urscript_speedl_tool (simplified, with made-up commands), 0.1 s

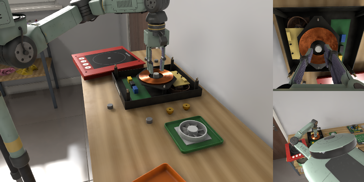R 67 353 806, 0 100 0, -97 0 -25, 35. Base. Camera 441, -2 50 87, 100 3 0

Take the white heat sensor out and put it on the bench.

speedl(in_tool([-0.001, 0.001, 0.030, 0.00, 0.00, 0.00]), a=5)
rq_move(180)
set_base([0.000, 0.000, 0.00])
